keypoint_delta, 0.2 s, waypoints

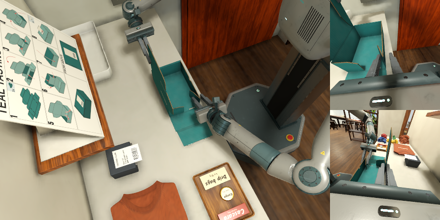R -126 895 712, 36 34 -87, -92 -1 -39, 6. L 85 1048 591, -32 53 79, 93 0 37, 32. Base. Camera 1887, -6 89 45, 100 7 0

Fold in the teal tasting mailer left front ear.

R500503499495501499505502504 L499500501470500488530500512 B500500500
